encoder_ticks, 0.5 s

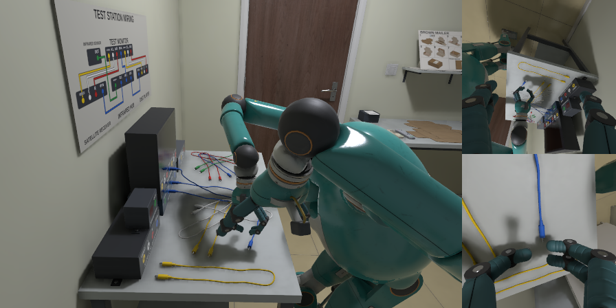R joints 127 34 -89 112 99 -62 -58, 352 94 53, -6 21 -98, -94 31 12, 20, tips 0 -19 130, 12 18 130, -12 18 130. L joints 144 123 -85 110 -48 102 44, 350 386 298, 12 -41 -90, 96 26 1, 126, tips 0 75 145, 12 -74 147, -12 -74 147. Torso joints 383. Base. Camera 418 820 613, -1 -92 -38, -100 0 4
3492,2440,1031,3327,3173,1342,1384,20,0,-19,130,12,18,130,-12,18,130,3689,3445,1080,3295,1497,3209,2546,126,0,75,145,12,-74,147,-12,-74,147,383,0,0,2048

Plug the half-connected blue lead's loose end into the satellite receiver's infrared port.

3472,2413,1024,3319,3153,1357,1380,20,0,-19,130,12,19,130,-12,19,130,3689,3445,1081,3295,1497,3209,2547,126,0,75,145,12,-74,147,-12,-74,147,383,0,0,2048
